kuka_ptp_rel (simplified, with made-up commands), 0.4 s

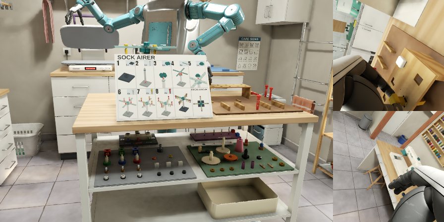R joints 21 68 26 97 70 -100 -3, 389 -551 1311, 0 0 -100, 100 0 0, 96, tips 15 -12 123, 21 106 124, 4 106 125. L joints 71 77 -122 127 23 -91 112, 237 465 990, -31 28 -91, -68 -73 1, 7, tips 15 -31 124, 15 -61 125, 7 -45 63. Torso joints 499. Base. Camera 1560 1115 1208, -78 -56 -27, -59 81 2

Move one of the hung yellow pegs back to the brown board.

R: PTP_REL {A1 0.15, A2 0.08, A3 -0.24, A4 -0.04, A5 0.03, A6 0.07, A7 0.07}
L: PTP_REL {A1 -1.49, A2 -1.53, A3 -0.23, A4 -2.00, A5 -0.55, A6 1.12, A7 1.33}
L: GRIP(0.0)
L: SET_thumb({thumb_x -0.5, thumb_y 2.6, thumb_z 0.9})
L: SET_index({index_x -0.1, index_y -2.5, index_z 1.0})
